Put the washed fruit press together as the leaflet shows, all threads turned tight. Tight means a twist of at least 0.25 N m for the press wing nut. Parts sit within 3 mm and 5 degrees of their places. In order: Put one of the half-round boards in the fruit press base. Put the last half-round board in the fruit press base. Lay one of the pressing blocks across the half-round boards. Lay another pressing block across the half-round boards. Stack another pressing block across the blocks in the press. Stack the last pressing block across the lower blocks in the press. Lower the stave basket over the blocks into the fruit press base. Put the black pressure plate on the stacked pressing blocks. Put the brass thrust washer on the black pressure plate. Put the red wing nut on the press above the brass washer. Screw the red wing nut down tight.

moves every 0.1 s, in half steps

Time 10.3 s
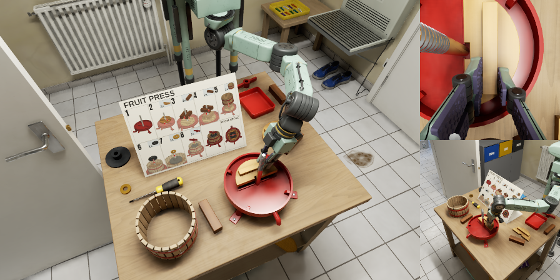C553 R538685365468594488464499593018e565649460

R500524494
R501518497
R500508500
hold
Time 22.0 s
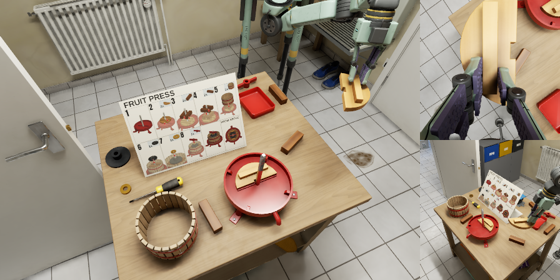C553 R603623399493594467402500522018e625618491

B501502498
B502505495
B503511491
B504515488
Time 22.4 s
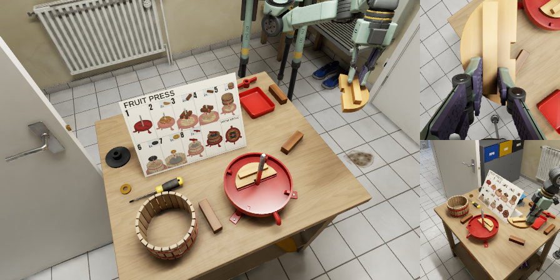C553 R602623398493594467403500523018e626618489

B505520484
B507523480
B508527477
B509530475
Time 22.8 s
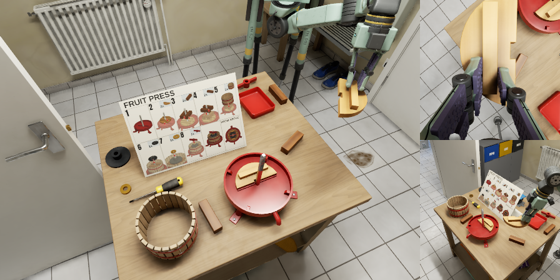C553 R599623392491594468404500529018e628618482

B510532472
B511535469
B511538467
B512540466
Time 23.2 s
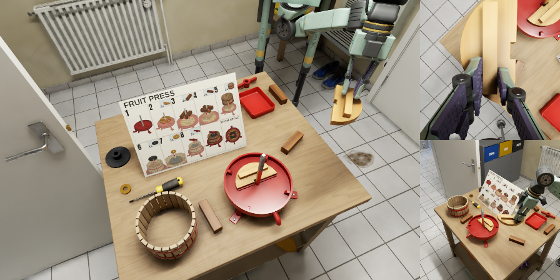C553 R593623384488594469408500538018e631618472

B513541465
B514543464
B513543464
B513543462
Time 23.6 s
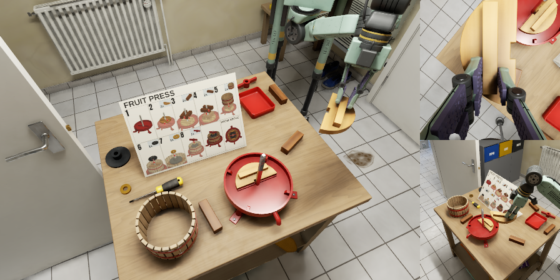C553 R586623375484594470412500548018e633618458

B513543463
B514543463
B513542464
B513541465
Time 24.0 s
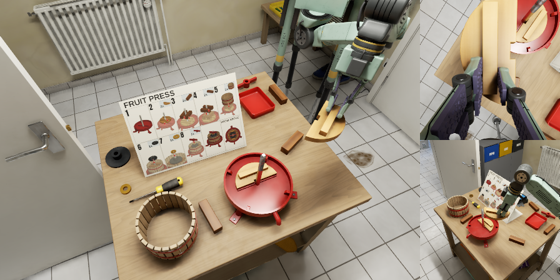C553 R578623368481594472418500558018e634618445

B512538468
B511536468
B510534470
B509531474
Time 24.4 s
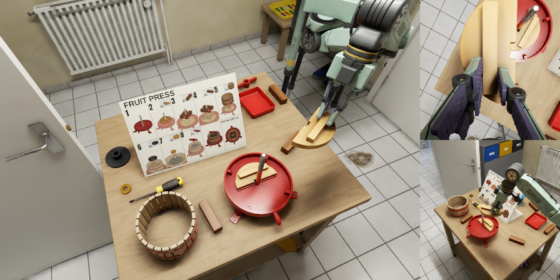C553 R570623362478594474424500565018e633618433

B509529476
B508524479
B506520482
B504516486
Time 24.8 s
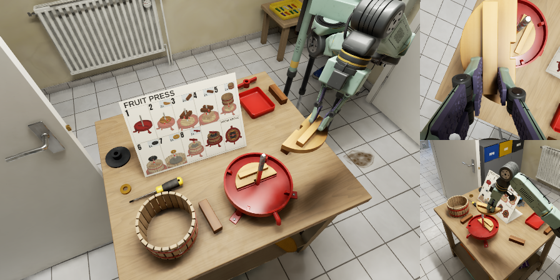C553 R565623358477594476428500570018e632618425

B503512490
B503508493
B502504496
hold
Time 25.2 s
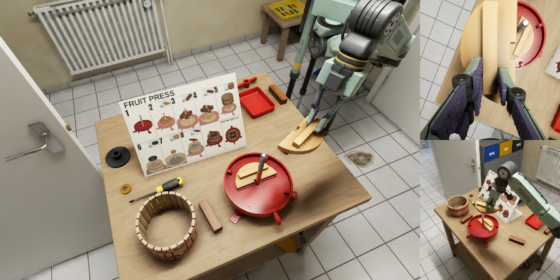C553 R563623357476594476429500571018e631618423

hold
hold
hold
R501514489500510500500
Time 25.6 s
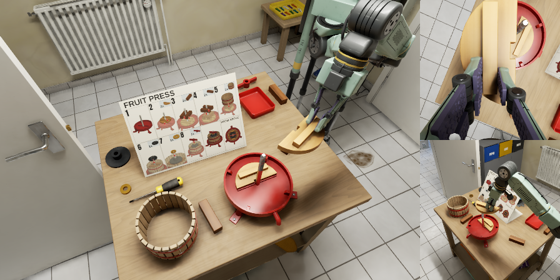C553 R563623357476594476430500571018e631618423

R497534478500522500500
R483564463500526500500
R468588456500526500500
R459602459500522500500e481554475
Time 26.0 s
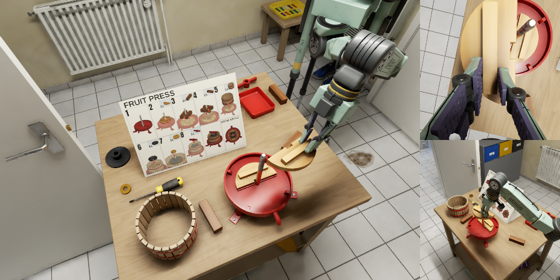C553 R559638349472594482445500583018e629626418

R454608465500518500500e485554480
R461614473498516501500e495560479
R468618481499516503500e503566478
R478608486501516502500e508562485
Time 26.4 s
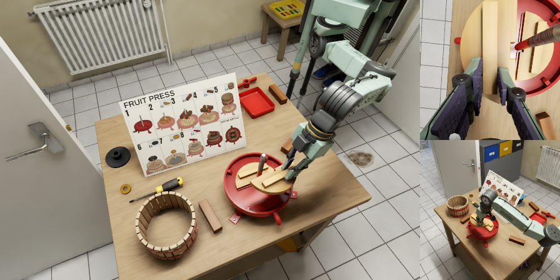C553 R551664344470594485456500590018e627639414

R487588492500516500500e508550491
R492562496500512500500
R496540499500506500500
R498516501
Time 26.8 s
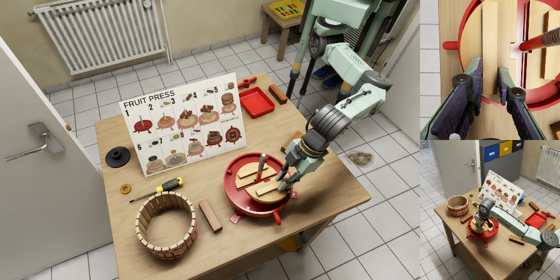C553 R549676343469594488462500593018e628647412

R500504500500502500500
hold
hold
R489516512
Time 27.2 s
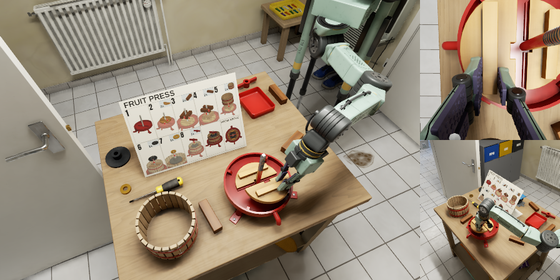C553 R549676343469594488463500593018e627648412

R480534522
R478544522
R480540517
R489534512501502502500
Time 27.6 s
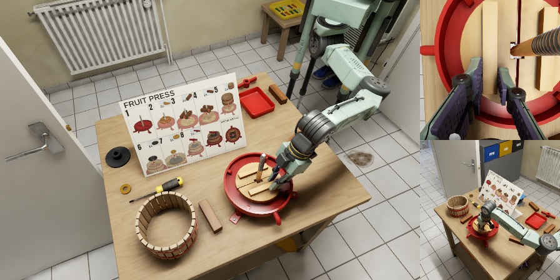C553 R544686348469594488464500593018e629654411

R497526503e506510498
R500514500
hold
R501508502499500498500
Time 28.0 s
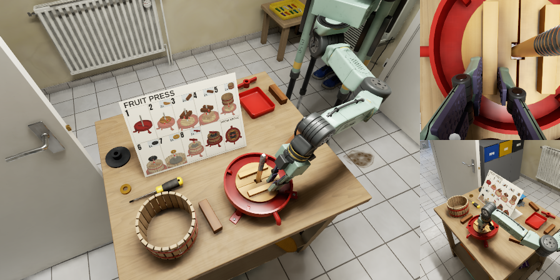C553 R544687348468594488464499593018e630654411

hold
R501506502
R500498500
R498490501500500500500
R499482503
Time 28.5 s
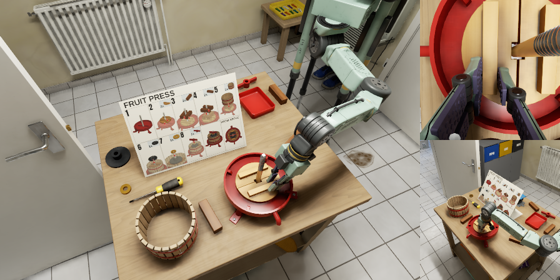C553 R544687348469594488463500593018e630654411

R501480502
R500488500501500502500
hold
hold
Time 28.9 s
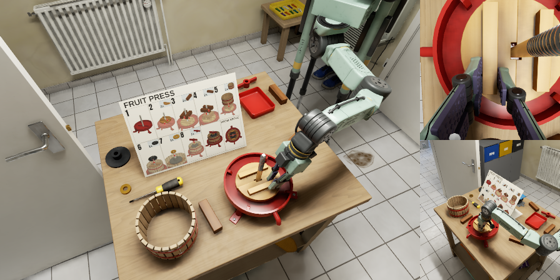C553 R544684348468594488463499593018e629653411

hold
R502500499497500499500
R502500499495500497500
R502502499493500498500
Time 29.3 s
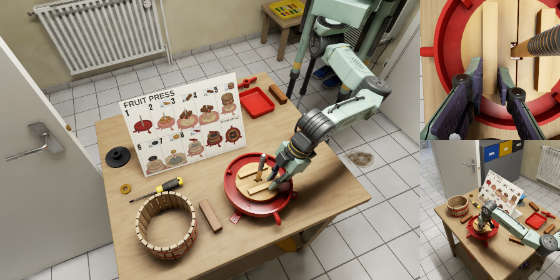C553 R544684348469594487463501593018e630653411

R502502499493500498500
R503502501496500499500
R501504502496500499500
R500508500
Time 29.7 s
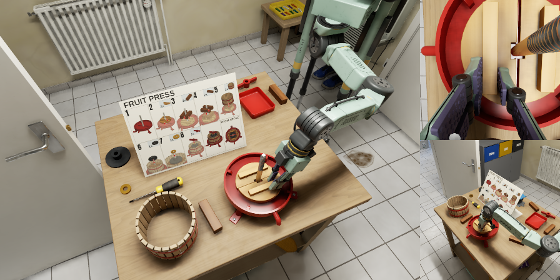C553 R545685348470594483463505593018e632653412

R500510500
R502512499
R500510500
R500506500
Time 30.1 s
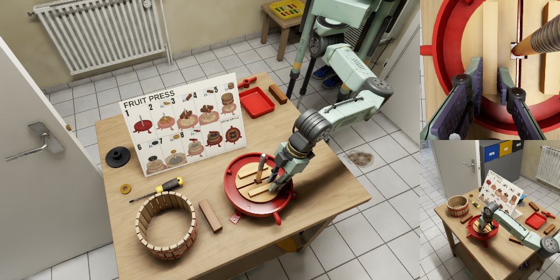C553 R545688348470594482463506593018e632655412

hold
hold
R500498500
R500498500500500500512
R500496500
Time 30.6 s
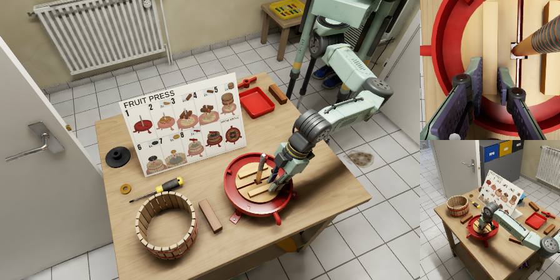C553 R545688348470594482463506593018e632655412

hold
R500498500
R500496500500500500533
R500478500
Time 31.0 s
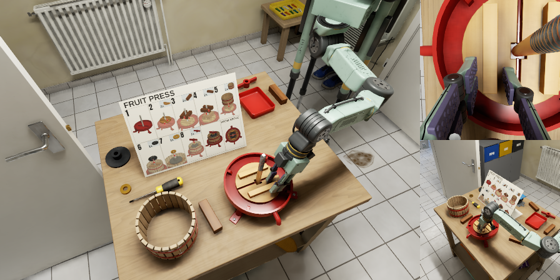C553 R545687348470594482463506593033e632654412

R501462504e496472501
R507460515500496500500
R518470528500494500500
R533482554502490499500
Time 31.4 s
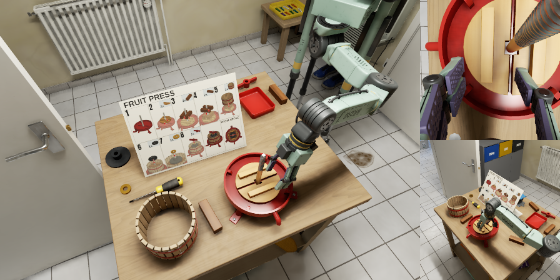C553 R546679351470594481461506592062e635650412

R546492581503484501500e580504518
R556498597503482501500e593504526
R558502603504482501500e588504530
R560506604504482501500e585510533
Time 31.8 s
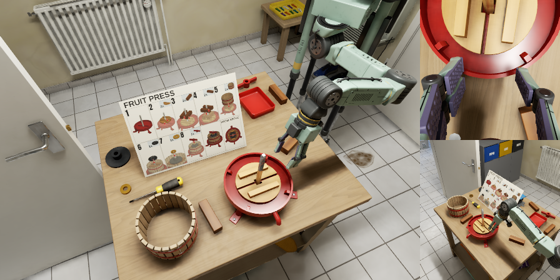C553 R557678370472594478450505586062e653651418

R563512605504482501500e582508538
R562518604504482501500e577512540
R562524602505482503500e573520543
R560530598505484503500e570522546
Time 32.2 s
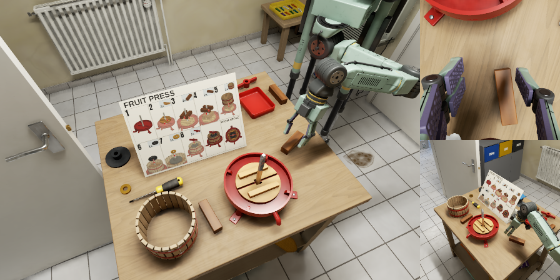C553 R571682393474593476438503578062e670654426

R562534595504484501500e570520550
R556532587504486501500e556516549
R545526571504488501500
R534518550504492501500
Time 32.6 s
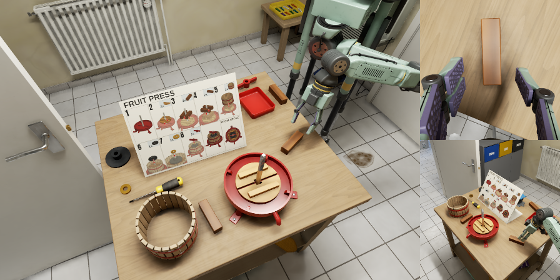C553 R583689413475593474429501571062e685659438

R525508530504494499500
R515504512
hold
R500500500
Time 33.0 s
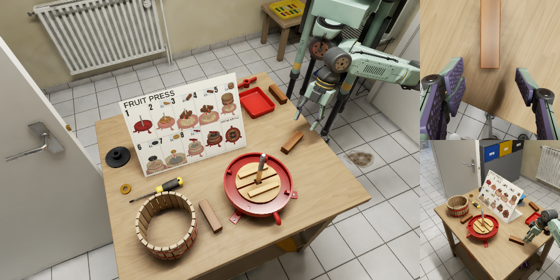C553 R586689415476594475428500569062e686659440

hold
R498504501500500500491
R494524494501500502500
R487546487501502502483
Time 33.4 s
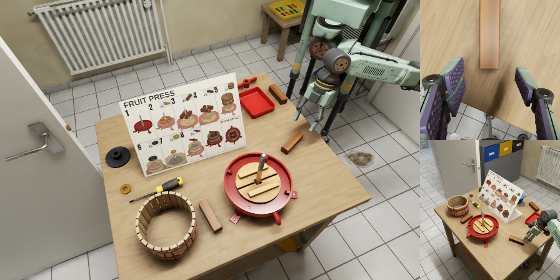C553 R585691415476594475428500569059e686660440

R484562484
R482564485e494528494
R485552488
R491532492500500500479
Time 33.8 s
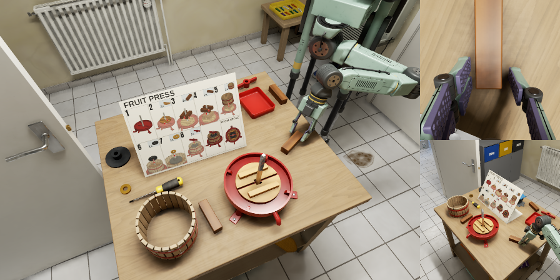C553 R582704411475594476429499570045e684667438

R497514497
R499502498
hold
hold
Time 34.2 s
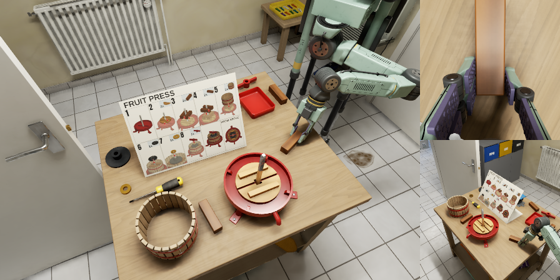C553 R581706411476594476429499570032e684668438

R500484500
R499468498498496501500
R490452484498486501490
R478440467500472500500
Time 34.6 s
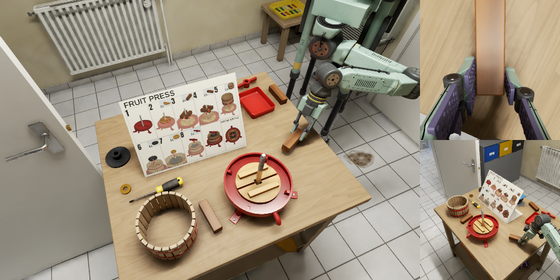C553 R581700410476594474425500567031e682664436

R464432444500456500500e444430451
R453430429500444500500e423420446
R443432424500438500500e406424445
R437438424498438501500e397430452
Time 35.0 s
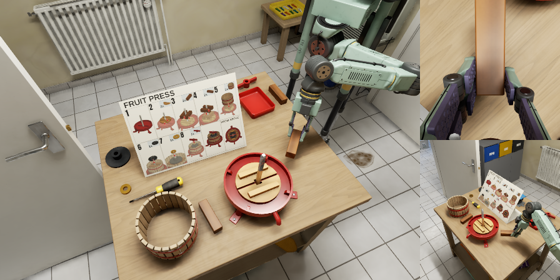C553 R571685396488594469406499533031e666648424

R432448424496440501500e392438460
R426458426496444501500e383450466
R417474429498448501500e376466470
R413486436498454501500e372476478
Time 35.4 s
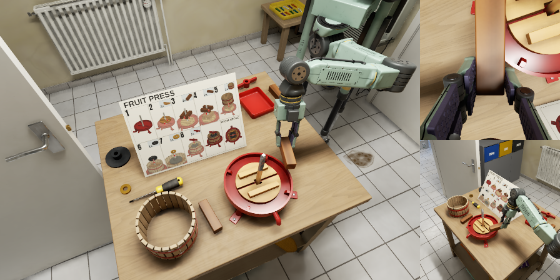C553 R555676379503594467400500491031e640637416

R420494445497460499500e386486488
R434496455496468499500e403492495
R457496466496478501500e432494500
R473494475498486501500
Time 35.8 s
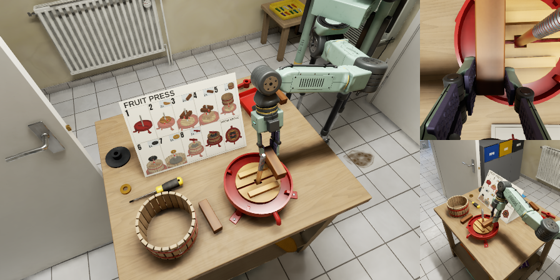C553 R540674370512594468406500466031e618635414

R489496487498492501500
R497500497
hold
hold
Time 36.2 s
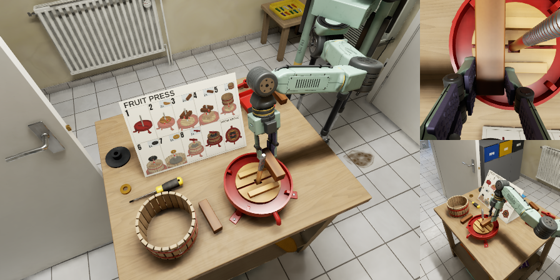C553 R539673368512594467407499463031e616635415

hold
hold
R499500498
hold
hold
R500500500
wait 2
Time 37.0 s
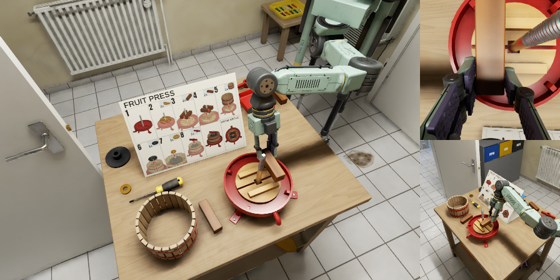C553 R539674368512594467407499463031e616635415

R494516494
R485532488500502500500
R485538486
R490532491
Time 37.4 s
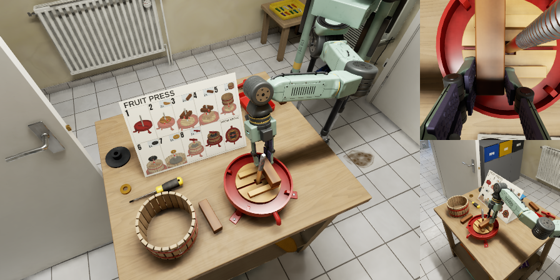C553 R536680365512594467407500464031e613638414

R494528496
R497522499
R500512500
hold
hold
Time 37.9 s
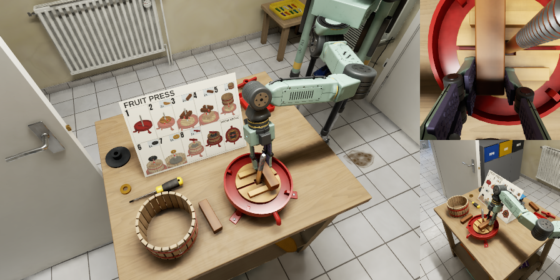C553 R536683365512594467407499464031e613640413

R500502500502500499510
R500502500502500499508
R501500502500500500500
R501496502
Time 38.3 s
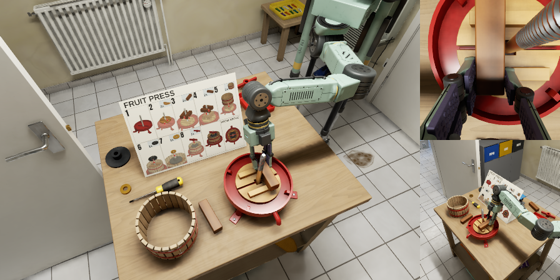C553 R536683365512594468407500464031e613641413

R502476499e499482504
R500454500500500500531e496472508
R501446510500506500500e503472508
R503452527500516500500
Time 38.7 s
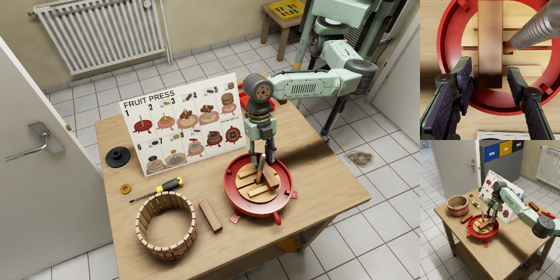C553 R536675366511594467406499465048e613636414

R505462559500534500500
R507470590500552500500
R508476611500562500500e569492504
R506480625502568499500e561494505
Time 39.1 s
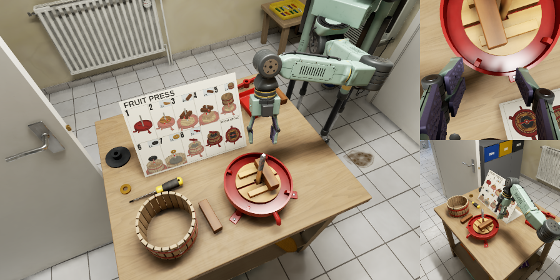C553 R537668384499594465400499500063e625633415

R502486626502566499500e546502504
R497490628502568499500e532512500
R492498627504564499500e516516497
R490506626504562499500e503518495
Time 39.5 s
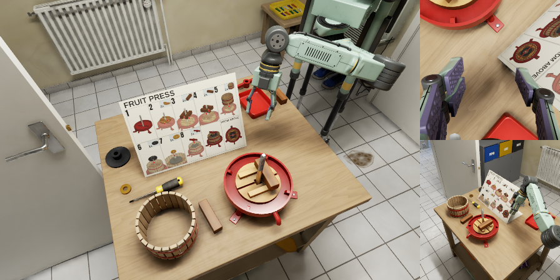C553 R537666411483594469412500547063e632635415

R485514630502560499500e489520493
R479522625502556499500e474518492
R474530623504550499500e459518491
R469540622504548499500e446520491
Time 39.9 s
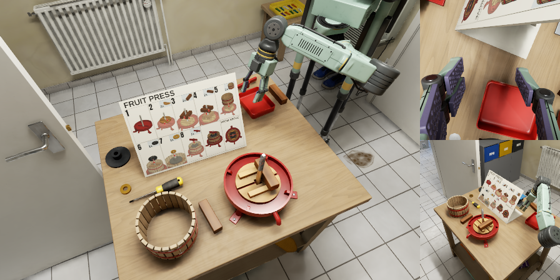C553 R533670438473594479438500579063e628638414

R466546617502544499500e437516494
R463552616502540499500
R462552612502538499500
R462552612502538499500
